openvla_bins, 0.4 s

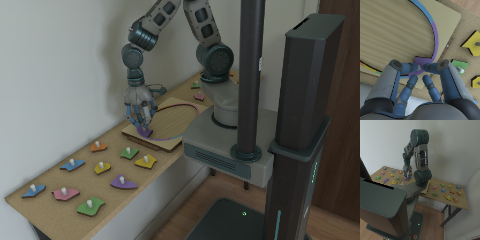R -143 5 1143, 7 85 53, -86 32 -40, 24, tips 0 -21 157, 22 0 157, 0 22 157, -21 0 157. Base. Camera 1454, -8 -85 -52

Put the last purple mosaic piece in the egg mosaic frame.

118 147 73 127 133 131 39 128 128 128 128 128 128 128 128 128 128 128 128 128 128 128
